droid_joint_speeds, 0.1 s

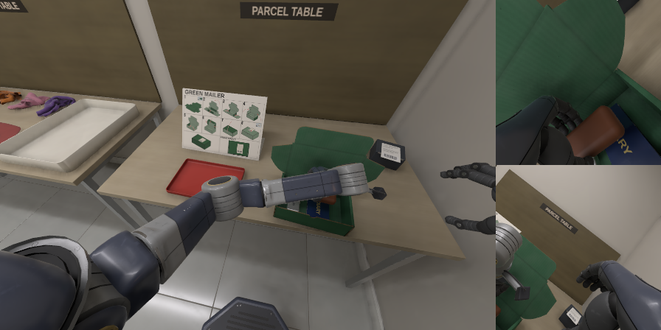R joints 80 32 -15 131 76 -91 -15, 381 -351 1149, 64 11 -76, 75 13 65, 75, tips 15 2 124, 21 92 125, 4 92 125, -12 92 122, -27 93 107. L joints -23 67 -64 58 19 -90 61, 524 -161 924, 1 17 -99, -99 12 1, 47, tips 13 -13 125, 21 -75 125, 4 -75 125, -13 -75 122, -27 -73 109. Torso joints 587. Base. Head 11 46. Camera 112 13 1449, 68 13 -72, 19 -98 0

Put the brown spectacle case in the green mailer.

[0.00, 0.00, 0.00, 0.00, 0.00, 0.00, 0.00, 0.22, 0.000, 0.000, 0.000, 0.000, 0.000, 0.000, 0.000, 0.000, 0.000, 0.000, 0.000, 0.000, 0.000, 0.000, 0.000, -0.03, -0.22, -0.06, -0.16, -0.14, 0.28, 0.10, 0.66, 0.000, 0.000, 0.000, 0.000, 0.000, 0.000, 0.000, 0.000, 0.000, 0.000, 0.000, 0.000, 0.000, 0.000, 0.000, 0.000, 0.000, 0.000, 0.00, 0.00, 0.00]
